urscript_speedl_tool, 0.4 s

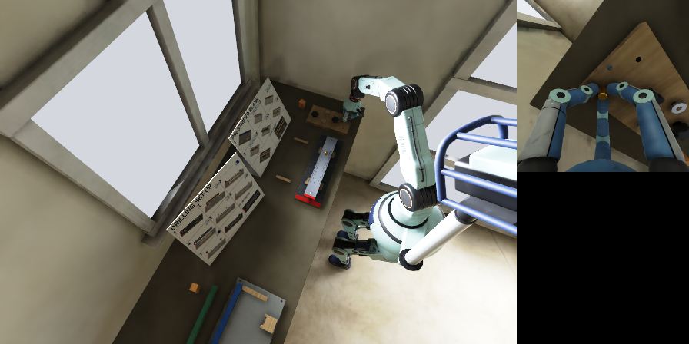R 471 1201 989, 0 100 -1, -98 0 18, 16, tips 0 -16 146, 14 8 146, -14 8 147. Base. Camera 1238, -3 88 47, 100 3 0

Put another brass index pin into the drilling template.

speedl(in_tool([0.000, 0.000, 0.000, 0.00, 0.00, 0.00]), a=5)
rq_move(255)
set_thumb([0.000, 0.004, -0.002])
set_index([-0.008, -0.004, -0.001])
set_middle([0.007, -0.004, -0.001])
set_base([0.000, 0.000, 0.000])
